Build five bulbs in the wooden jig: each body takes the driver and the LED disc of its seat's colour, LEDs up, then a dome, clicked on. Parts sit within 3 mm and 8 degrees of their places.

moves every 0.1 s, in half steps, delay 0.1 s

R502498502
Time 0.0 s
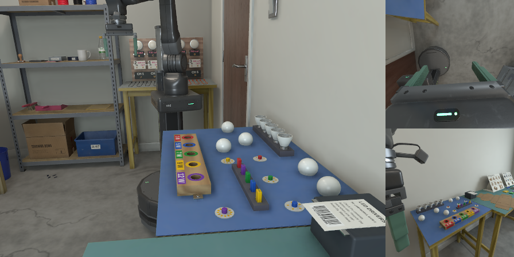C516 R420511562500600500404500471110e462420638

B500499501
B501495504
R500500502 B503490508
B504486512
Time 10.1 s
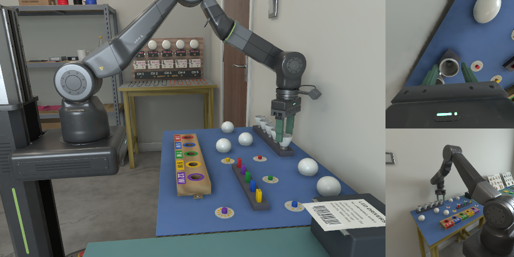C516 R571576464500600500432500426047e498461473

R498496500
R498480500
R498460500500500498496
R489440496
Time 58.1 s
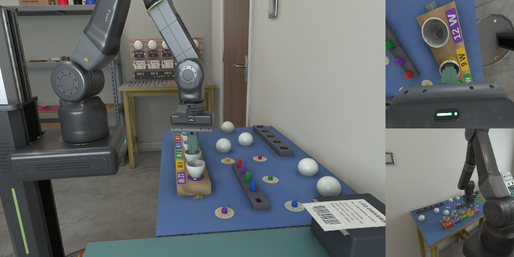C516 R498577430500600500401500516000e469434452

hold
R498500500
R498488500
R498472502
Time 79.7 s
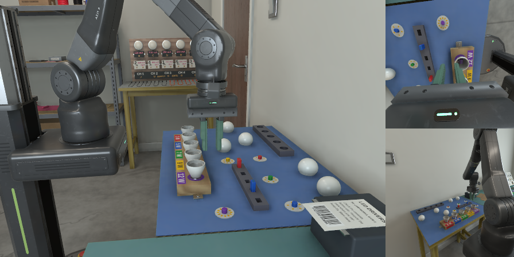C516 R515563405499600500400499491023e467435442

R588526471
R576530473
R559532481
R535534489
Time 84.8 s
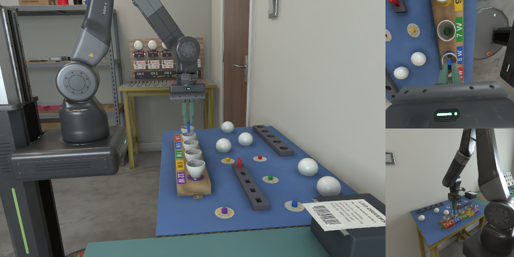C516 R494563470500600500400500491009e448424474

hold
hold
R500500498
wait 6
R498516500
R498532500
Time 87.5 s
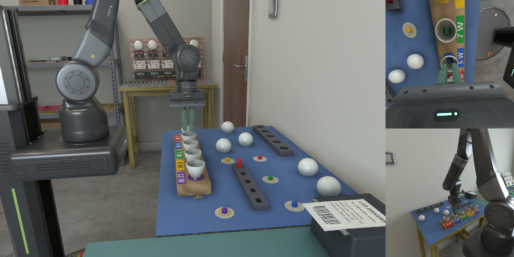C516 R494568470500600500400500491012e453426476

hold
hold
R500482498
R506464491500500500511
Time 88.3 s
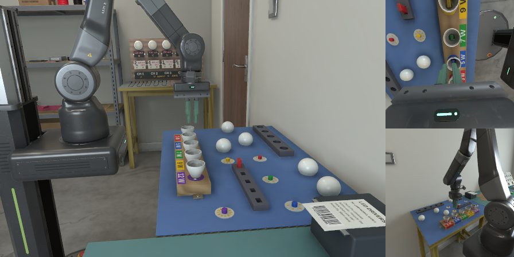C516 R499561465500600500400500490018e450424471

R573518423500502500500
R573518423
R573520423
R572520426
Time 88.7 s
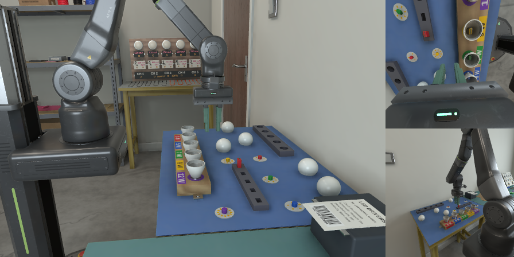C516 R517565446499600500400500491023e467432462

R563522433
R549526446
R529532468
R512534488
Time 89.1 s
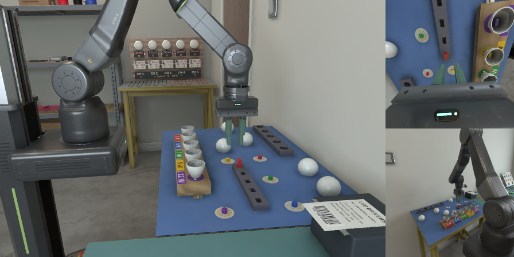C516 R530571433499600500400499491023e478440455

R502520498
hold
hold
R498500502
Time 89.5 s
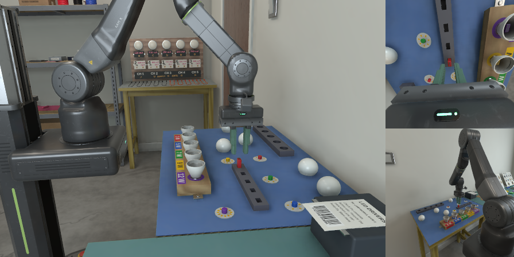C516 R531574432500600500400500491023e480442455

R498502502
R498512502
R498522502
R498524502
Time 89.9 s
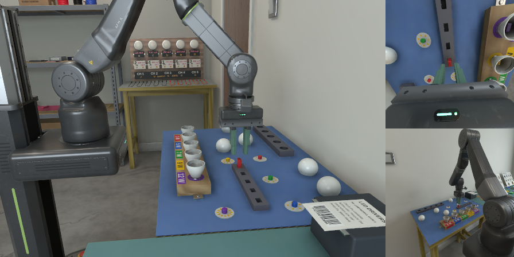C516 R531577432500600500400500491023e482443455

R498520500
R498510500
R498502500
hold
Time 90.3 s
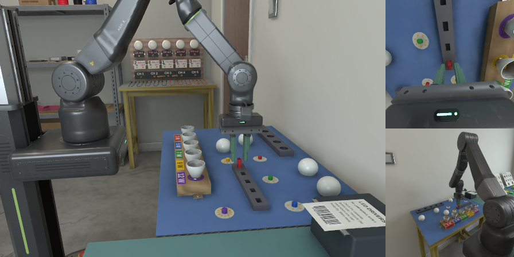C516 R531580432500600500400500491023e484445455

R498498500500500500486
hold
hold
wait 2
R498500500500500500497
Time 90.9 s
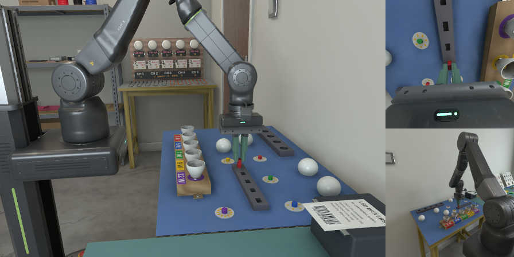C516 R531580432500600500400500491009e484445455

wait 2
R498488500
R498470502
R495448507
R490432514
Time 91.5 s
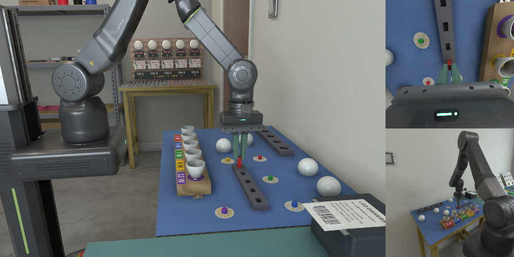C516 R531576432500600500400500491009e479441455

R478434533
R460454558
R447472577500498500500
R441482586
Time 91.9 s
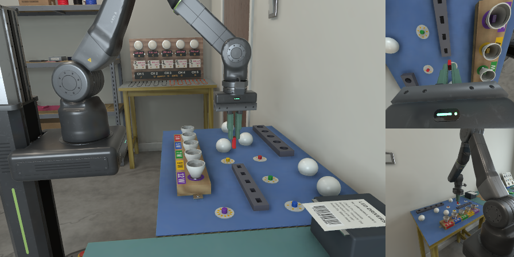C516 R524564442500600500400500491009e468433462

R439488589
R439488589
R440488591
R438488591500498500500
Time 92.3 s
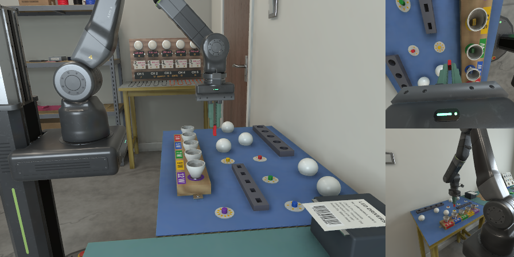C516 R513562459500600500400500491009e459428469

R439488589
R439488589
R444492582
R454500570
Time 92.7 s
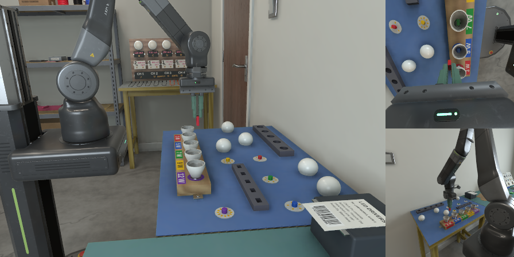C516 R498559481500600499401500490009e445423479

R468512549502498500500
R482526526
R494524509502500502500
R498512502
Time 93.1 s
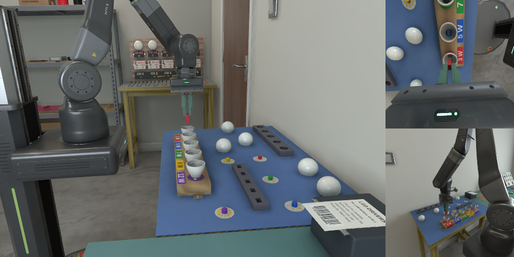C516 R492563490500600499401500489009e446424483

hold
hold
R500516498
R499532496
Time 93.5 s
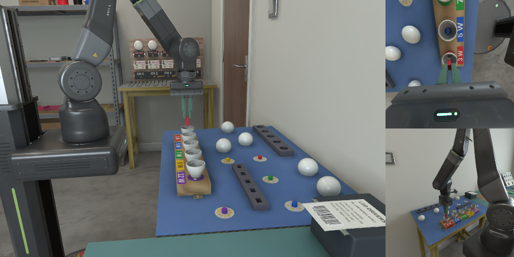C516 R493564490500600500401500489009e448425484

R500540498
R500538498
R500530498
R498522498500500500503
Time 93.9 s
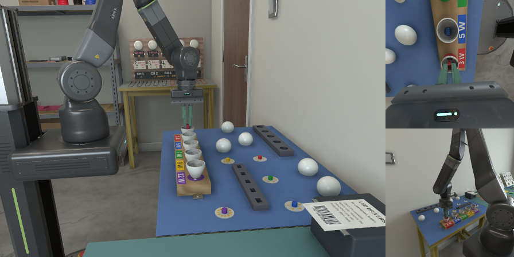C516 R493572490500600500401500489009e456429488

R498510500
hold
hold
hold
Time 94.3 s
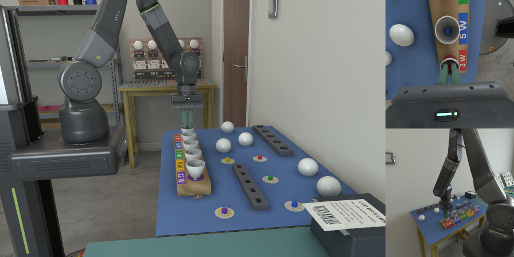C516 R493574490500600500401500489012e457430489

hold
R500498498
R500486498
R498472498
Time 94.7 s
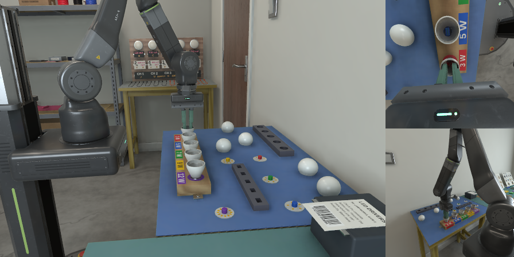C516 R493574490499600500401499489012e456430488

R498468500
R498470500
R500482498
R500494498
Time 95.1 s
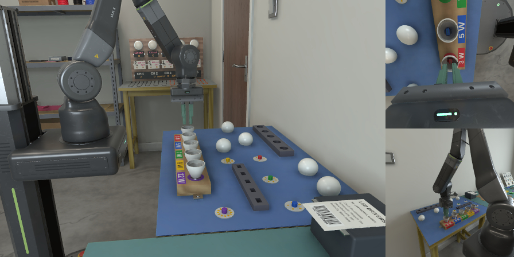C516 R493568490500600500401500489012e451427485

hold
hold
R500482498
R504466491500500500513
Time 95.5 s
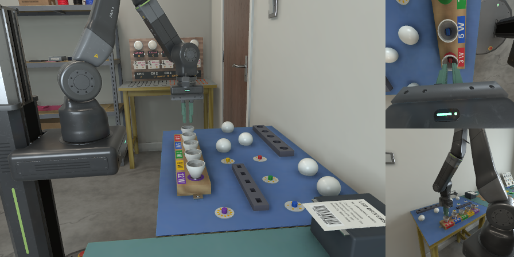C516 R493566490499600500401499489012e449426484

R516464475
R531472460
R546488443
R556506429
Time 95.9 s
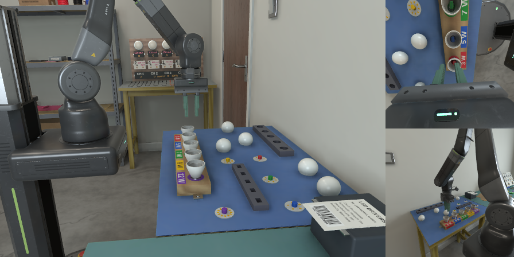C516 R499560482500600500401500489025e449425478

R561514422
R560514420
R560514420
R561514422
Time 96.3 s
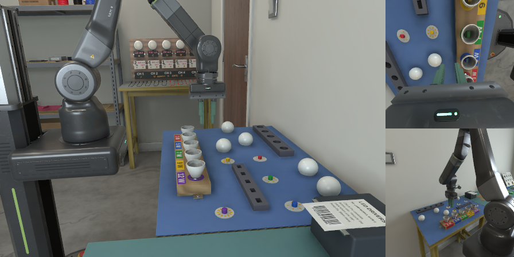C516 R513563464499600501401499489025e461429472

R561514422
R561514422
R561514422
R561514422
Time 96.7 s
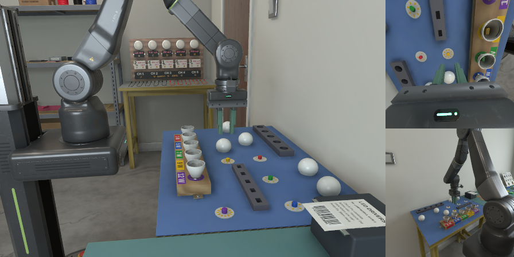C516 R527567447499600500401499489025e472435463

R561514422
R559514422
R559514422
R557514424
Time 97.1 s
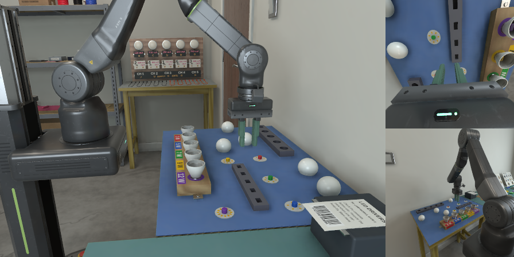C516 R540570429499600500401499489025e482444454

R549518436
R537524450
R523530471
R508530490
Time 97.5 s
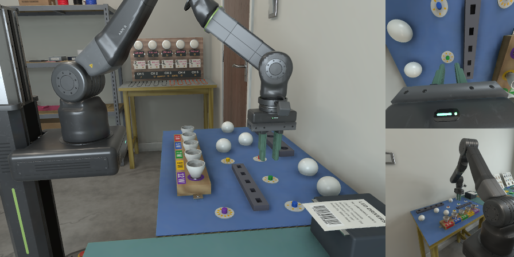C516 R549576418499600500401499489025e490452447

R500518500
hold
hold
hold
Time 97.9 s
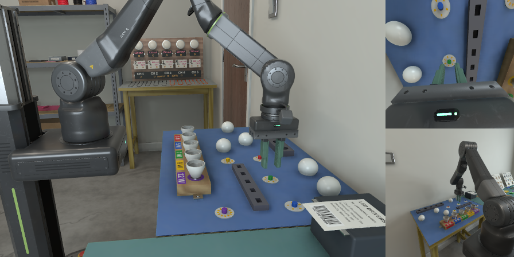C516 R549579417499600500401500489025e491454447

hold
hold
hold
R498496502
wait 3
R498510500
R498522500
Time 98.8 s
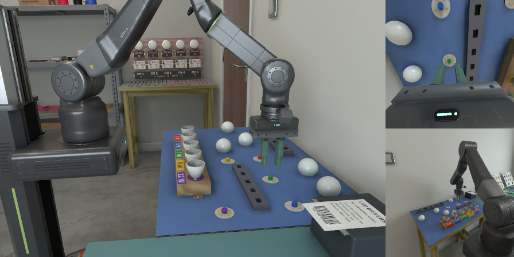C516 R549578418500600500401500489025e491454447

R498528500
R498530500
R498528502
R498518502
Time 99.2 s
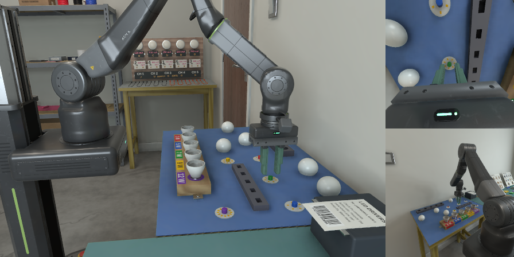C516 R549585418499600500401499489025e494458446

R498508500
R498502500
hold
R498498502500500498485
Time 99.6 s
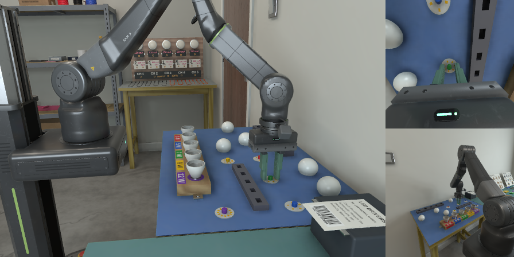C516 R549587418500600500401500489025e495459446

hold
R498498500500500500500
R498498500
hold
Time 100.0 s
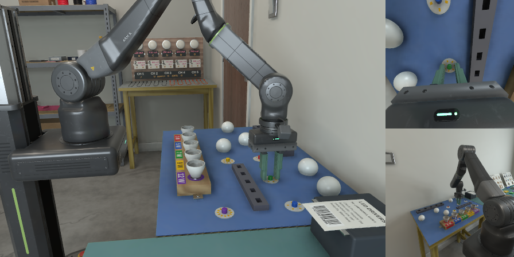C516 R549587418500600500401500489018e495459446

hold
R498498500500500500497
hold
R498496502
R498482502
R494466503
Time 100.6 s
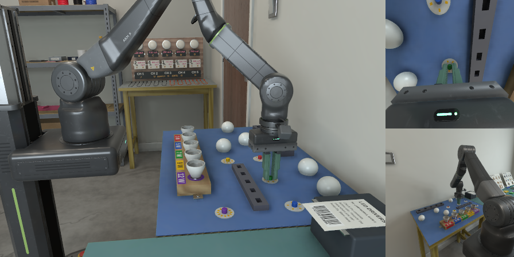C516 R549587418500600500401500489011e495458446

R481450510
R465442521
R443450535
R427464546
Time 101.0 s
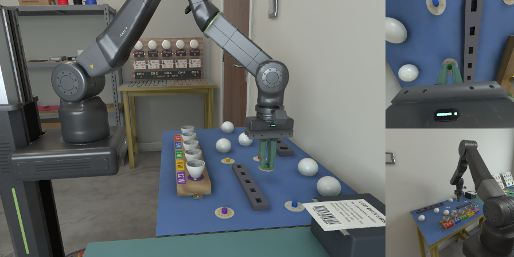C516 R544576421500600500401500489011e486448449

R420472550
R418474550
R418476550
R417476548
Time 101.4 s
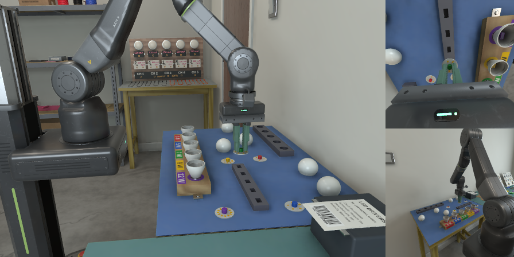C516 R527570432500600500401500489011e473437456

R419474548
R420474550
R420476550
R423478545
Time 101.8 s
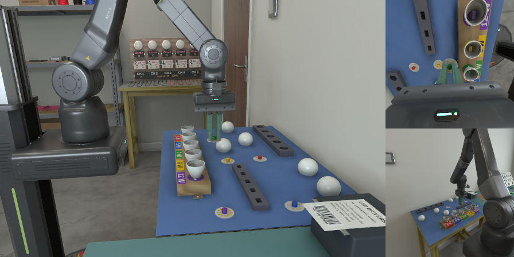C516 R509565442500600500401500489011e459428462

R436488536
R453502529
R473516517
R487524507
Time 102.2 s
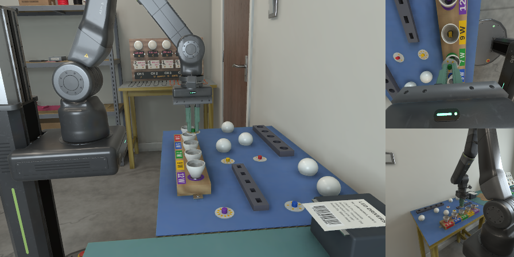C516 R497563449500600500401500489011e452425465

R496518501
R498506500
hold
hold
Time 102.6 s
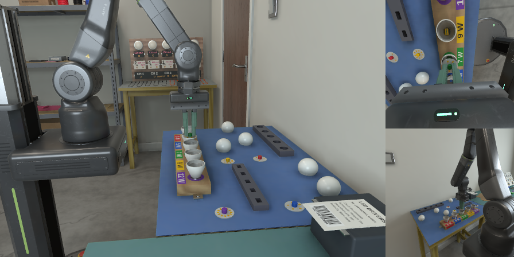C516 R496567450500600500401500489011e455426465

R500510500
R502520500
R500522500
R500520500
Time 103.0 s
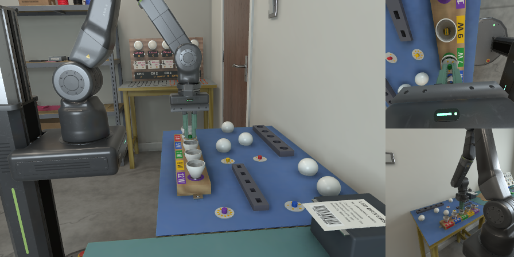C516 R496569450500600500401500489011e459428465

R498518500
R498514500500500500504
R498508500
R500500500
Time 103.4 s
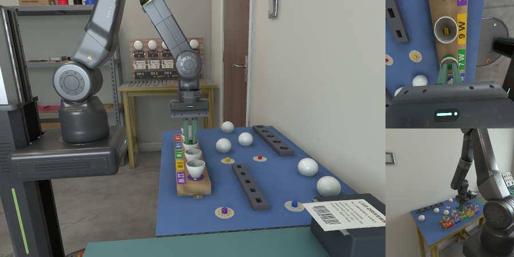C516 R496573450500600500401500489011e462430465

R500486500
R502470500
R510462500
R526468499500500500509
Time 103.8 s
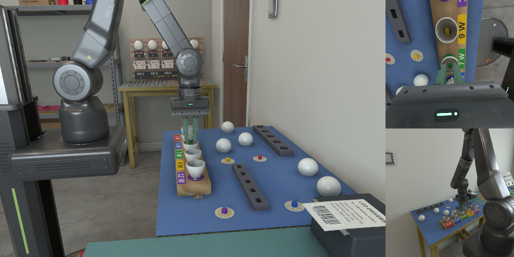C516 R497569450500600500401500489015e457427465

R549488499
R567510500
R581524499
R585528498
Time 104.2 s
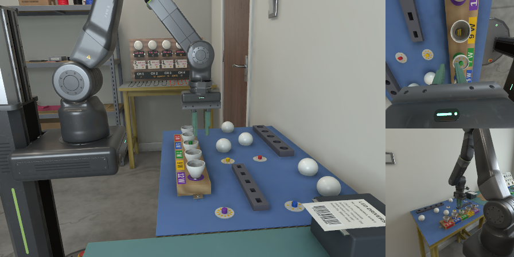C516 R509568450499600500401499489024e465431465

R575530498
R557532498
R530532498500500498500
R510528500
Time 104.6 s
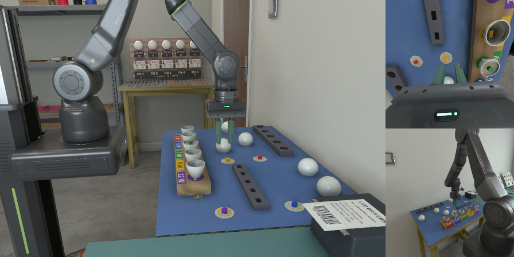C516 R524575449499600500401499489024e477439465

R500514502
R500504500
hold
R498498500
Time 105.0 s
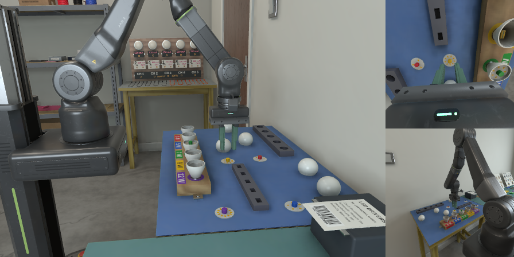C516 R525578449500600500401500489024e479440465

R498500500
R498510500
R498520500
R498528500
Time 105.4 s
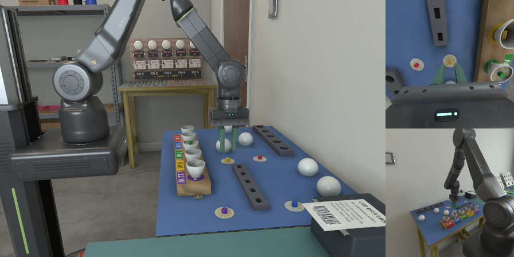C516 R525580449500600500401500489024e480441465

R498532500
R498526498
R498518498
R498510500
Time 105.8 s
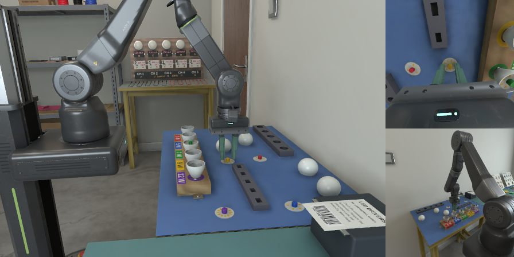C516 R525586449500600500401500489024e485446465

hold
hold
R498498500500500500485
hold
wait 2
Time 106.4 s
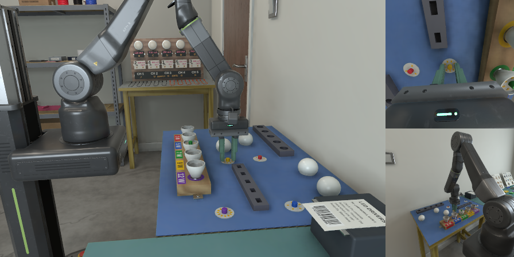C516 R525587449500600500401500489022e485446465

hold
hold
R498496500500500500497
R498480498
R493462497
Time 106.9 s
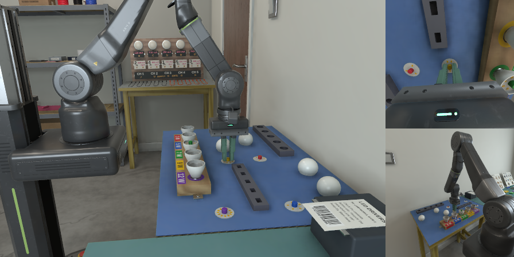C516 R525585449500600500401500489011e484445465

R479444486
R463434474
R444438460
R430448450
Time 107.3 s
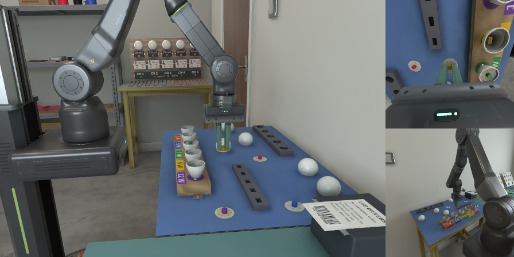C516 R519574445500600500401500489011e475438463

R425454447
R428456450
R439468458
R453484468
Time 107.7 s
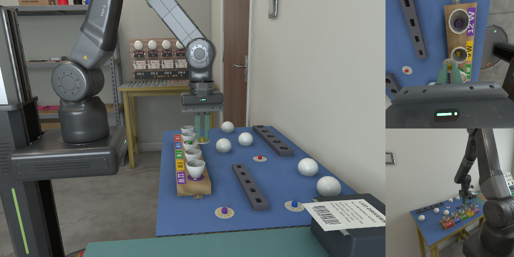C516 R502564433500600500401500489011e457427456

R472506481
R488522492
R496518499
hold
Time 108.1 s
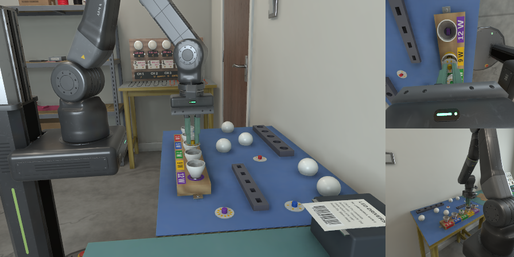C516 R498566430500600500401500489011e458428455

hold
R500510500
R500520500
R500522500
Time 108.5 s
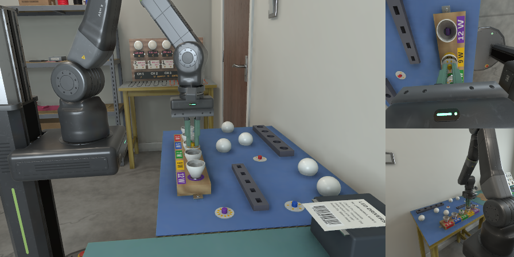C516 R498569430500600500401500489011e460429454

R498520500
R498518500
R498514500500500500504
R500508502
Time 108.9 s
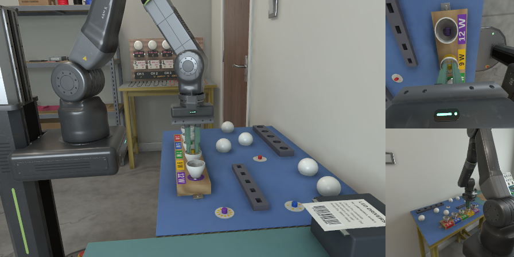C516 R498573430499600500401499489011e464431453

R498500502
R498484500
R500468498
R505456485
